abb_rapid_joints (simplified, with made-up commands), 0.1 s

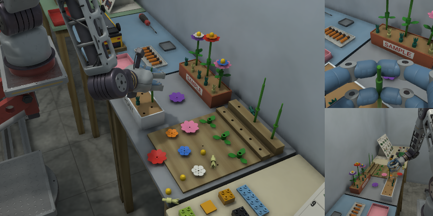R joints 72 41 115 62 74 -66, 616 -335 167, 72 55 -44, 60 -80 -1, 0, tips 18 -8 130, 18 5 130, -18 9 131, -18 -9 131. Torso joints 408. Base. Camera 282 -1105 734, 33 69 -64, 90 -43 0
MoveAbsJ [72.0,40.6,115.3,62.1,74.0,-65.8], v10, fine, tool0;
g_MoveTo 0.0;
Set_thumb [18.3,-7.9,130.1];
Set_index [18.4,5.3,130.3];
Set_middle [-18.4,9.2,131.3];
Set_ring [-18.4,-8.9,131.0];
Set_torso [407.7];
Set_base [0.0,0.0,0.0];

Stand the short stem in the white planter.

MoveAbsJ [72.0,40.7,115.2,62.1,73.6,-66.0], v10, fine, tool0;
g_MoveTo 0.4;
Set_thumb [18.3,-6.2,129.3];
Set_index [18.4,2.9,129.1];
Set_middle [-18.4,5.3,129.3];
Set_ring [-18.4,-5.1,129.3];
